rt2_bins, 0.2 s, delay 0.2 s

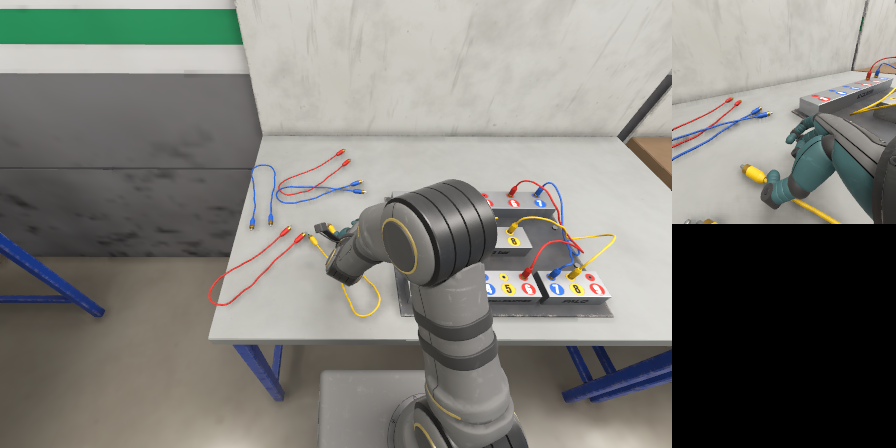R 522 138 32, 62 41 -67, 59 -81 5, 27, tips 13 11 91, 13 66 91, 5 37 62. Base. Head 0 50. Camera 16 159 651, 64 0 -77, 0 -100 0

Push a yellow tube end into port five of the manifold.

0 128 128 128 128 128 128 196 128 128 128 128 127 128 128 128 128 128 128 128 128 128
